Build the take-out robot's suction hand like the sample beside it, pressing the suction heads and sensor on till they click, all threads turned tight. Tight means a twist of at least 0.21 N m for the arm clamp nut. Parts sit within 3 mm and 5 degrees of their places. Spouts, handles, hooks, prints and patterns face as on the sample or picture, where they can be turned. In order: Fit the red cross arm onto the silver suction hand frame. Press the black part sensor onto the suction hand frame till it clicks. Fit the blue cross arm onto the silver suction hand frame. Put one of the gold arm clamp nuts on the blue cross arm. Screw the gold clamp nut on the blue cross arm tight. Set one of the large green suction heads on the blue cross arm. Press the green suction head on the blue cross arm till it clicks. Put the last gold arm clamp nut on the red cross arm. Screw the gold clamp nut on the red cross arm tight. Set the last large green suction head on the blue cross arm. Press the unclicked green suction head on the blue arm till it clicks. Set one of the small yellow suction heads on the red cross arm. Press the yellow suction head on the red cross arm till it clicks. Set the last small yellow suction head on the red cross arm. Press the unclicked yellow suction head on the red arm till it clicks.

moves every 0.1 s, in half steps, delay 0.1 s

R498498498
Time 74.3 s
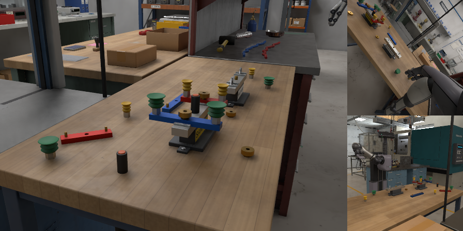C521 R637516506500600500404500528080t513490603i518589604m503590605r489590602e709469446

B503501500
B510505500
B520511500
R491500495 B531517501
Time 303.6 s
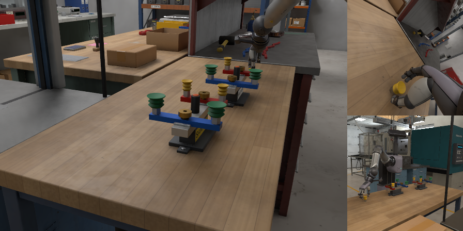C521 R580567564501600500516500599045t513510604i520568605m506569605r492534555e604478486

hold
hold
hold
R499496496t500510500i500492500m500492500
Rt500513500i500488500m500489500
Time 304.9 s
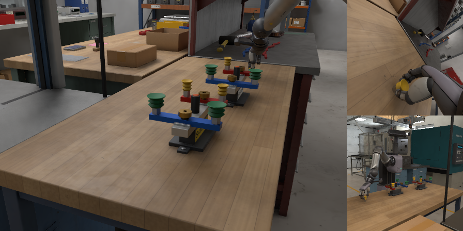C521 R580568564500600500516500599017t513526604i520555605m505556605r492534552e604478486

Rr500500498
Rr500500498
R500494498i498485495r500500498
R499480494
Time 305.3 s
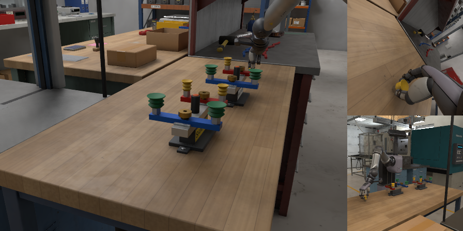C521 R580568564500600500516500599017t513525604i520555606m505555605r492534550e604478486

R498462488500498502500t502525490r500500498
R494444465500494502500
R488432439500492500500
R481430412500490500500r500501499e493414438
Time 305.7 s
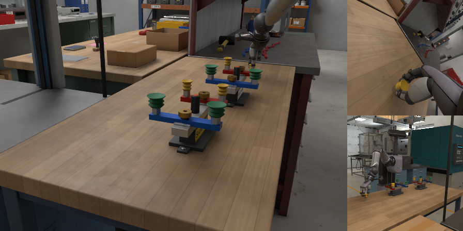C521 R579559558500600500513500599017t512525604i520554606m505555605r492534548e605472483

R478434394500488500500e485412423
R476442384500486500500e482416416
R475448378500486500500e480424410
R475454376500488500500r499501499e482430408
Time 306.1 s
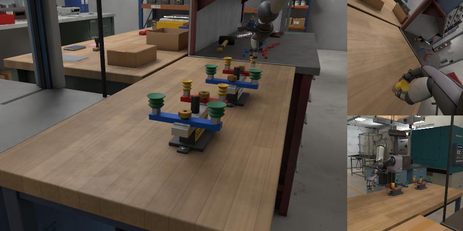C521 R575551543499600501507499600017t512525604i520554606m505555605r492535548e602458470

R474458375498488498500e486438405
R474462375498488498500e490446404
R475464376498488500500e498452405
R476470386500488500500
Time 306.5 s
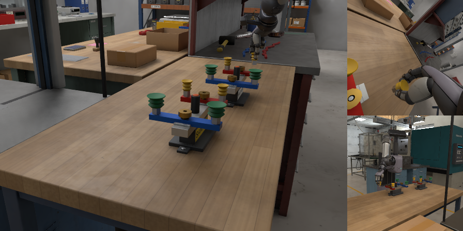C521 R571545523500600500500500600017t512525604i520554606m505555605r491536547e599448454

R479478402500490500500
R485488423
R489498445
R492502467
